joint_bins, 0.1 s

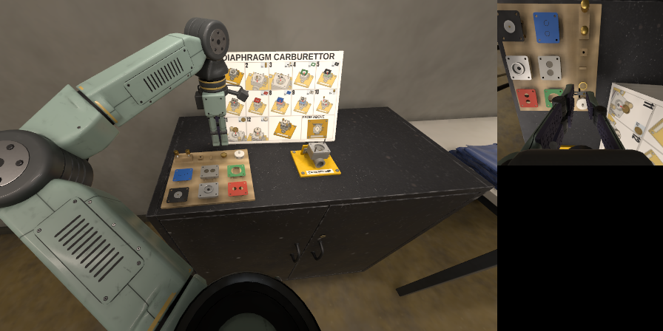R joints -63 110 71 99 67 104 43, 685 78 97, 0 0 -100, 100 9 0, 20. Torso joints 590. Camera 237 -1 422, 71 -1 -71, -2 -100 0

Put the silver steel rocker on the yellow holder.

136 131 128 129 125 126 118 37 128
